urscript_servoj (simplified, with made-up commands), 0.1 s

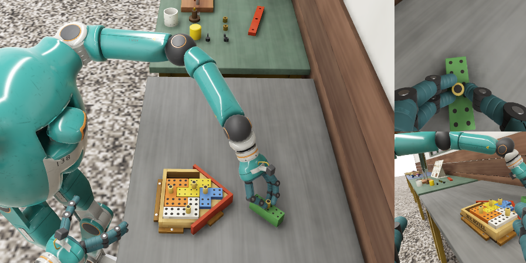R joints 12 40 15 119 -59 75 -145, 360 -182 162, 13 99 -7, 99 -13 -6, 126, tips 0 -75 146, 12 74 147, -12 74 147. L joints 103 40 -96 62 -88 42 -71, 718 92 62, 50 -22 -84, -47 -88 -5, 7, tips 0 12 145, 12 -12 146, -12 -13 146. Torso joints 462. Base. Camera 810 -618 1033, -28 65 -71, 92 39 0
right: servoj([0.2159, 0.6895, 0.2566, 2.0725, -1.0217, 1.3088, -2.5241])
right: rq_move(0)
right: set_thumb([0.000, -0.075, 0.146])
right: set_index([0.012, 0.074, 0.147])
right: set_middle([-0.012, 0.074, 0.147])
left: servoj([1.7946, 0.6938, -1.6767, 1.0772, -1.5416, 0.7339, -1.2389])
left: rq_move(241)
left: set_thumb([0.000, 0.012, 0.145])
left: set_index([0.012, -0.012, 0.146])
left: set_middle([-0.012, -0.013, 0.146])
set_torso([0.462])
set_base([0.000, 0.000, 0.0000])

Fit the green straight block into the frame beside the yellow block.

left: servoj([1.7965, 0.6950, -1.6759, 1.0781, -1.5407, 0.7362, -1.2392])
left: rq_move(255)
left: set_thumb([0.000, 0.003, 0.142])
left: set_index([0.012, -0.005, 0.144])
left: set_middle([-0.012, -0.009, 0.144])
